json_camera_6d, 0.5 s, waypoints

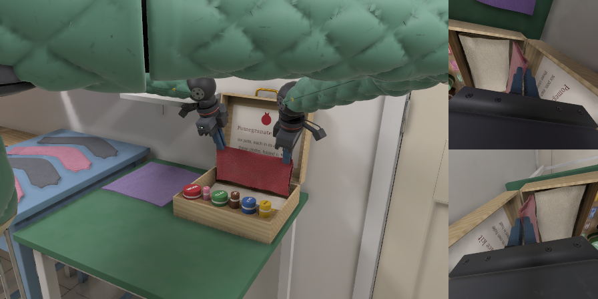R 183 24 1095, 3 73 68, -44 62 -65, 6. L -10 -15 1191, 27 79 55, 44 -62 65, 6. Base. Camera 1337, 1 -93 -37
{"right": {"position": [0.183, 0.024, 1.095], "rotation": [0.899, 0.279, -0.337, -0.437, 0.620, -0.652], "gripper": 0.006}, "left": {"position": [-0.010, -0.015, 1.191], "rotation": [-0.852, -0.068, 0.518, 0.445, -0.615, 0.651], "gripper": 0.006}, "base": [0.000, 0.000, 0.000]}

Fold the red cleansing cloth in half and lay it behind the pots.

{"right": {"position": [0.182, 0.024, 1.094], "rotation": [0.899, 0.278, -0.337, -0.436, 0.623, -0.649], "gripper": 0.007}, "left": {"position": [-0.011, -0.015, 1.191], "rotation": [-0.853, -0.068, 0.518, 0.443, -0.619, 0.648], "gripper": 0.007}, "base": [0.000, 0.000, 0.000]}
